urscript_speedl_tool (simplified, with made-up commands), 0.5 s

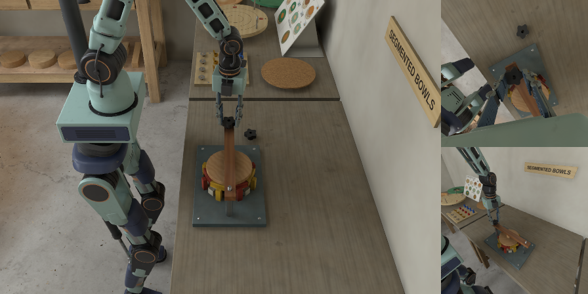R 25 874 1046, 0 100 0, 98 0 -22, 42. Base. Camera 1042, 0 69 72, 100 0 0

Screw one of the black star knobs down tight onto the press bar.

speedl(in_tool([-0.003, -0.003, 0.000, -0.01, -0.01, 2.12]), a=5)
rq_move(198)
set_base([0.000, 0.000, 0.000])
